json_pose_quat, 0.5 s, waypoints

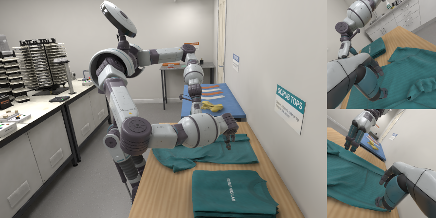R 647 -224 140, 16 20 -97, 26 94 24, 45, tips 21 25 154, 30 90 155, 6 91 154. L 467 -43 146, 2 0 -100, -15 99 0, 44, tips 21 -26 153, 30 -90 155, 6 -91 154. Base. Camera 436 -1324 763, -13 93 -35, 99 11 -7
{"right": {"position": [0.647, -0.224, 0.140], "rotation": [0.067, 0.138, 0.982, 0.111], "gripper": 0.045, "thumb": [0.021, 0.025, 0.154], "index": [0.030, 0.090, 0.155], "middle": [0.006, 0.091, 0.154]}, "left": {"position": [0.467, -0.043, 0.146], "rotation": [0.010, -0.077, 0.997, -0.001], "gripper": 0.044, "thumb": [0.021, -0.026, 0.153], "index": [0.030, -0.090, 0.155], "middle": [0.006, -0.091, 0.154]}, "base": [0.000, 0.000, 0.000]}

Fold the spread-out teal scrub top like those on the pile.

{"right": {"position": [0.738, -0.234, 0.130], "rotation": [0.074, 0.143, 0.981, 0.108], "middle": [0.006, 0.090, 0.155]}, "left": {"position": [0.374, -0.113, 0.136], "rotation": [0.008, -0.072, 0.997, -0.003], "gripper": 0.045, "thumb": [0.021, -0.025, 0.153]}}
